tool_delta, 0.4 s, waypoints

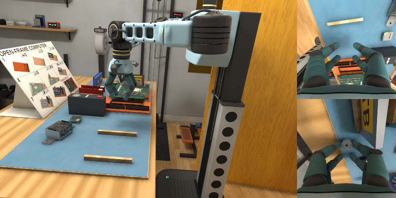R -136 372 1328, 0 100 0, -27 0 -96, 22, tips 19 -19 131, 19 20 131, -19 17 131, -19 -17 131. L -86 254 713, 1 100 0, -99 1 17, 31, tips 18 23 131, 19 -23 132, -19 -23 131, -19 23 131. Base. Camera 396, 2 35 94, 100 -6 0

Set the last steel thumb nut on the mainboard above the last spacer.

R500504483500500500482t500511496i500485495m500488495r500512495 L500500500500500500501i500500500m500500500r500500500 B500500500
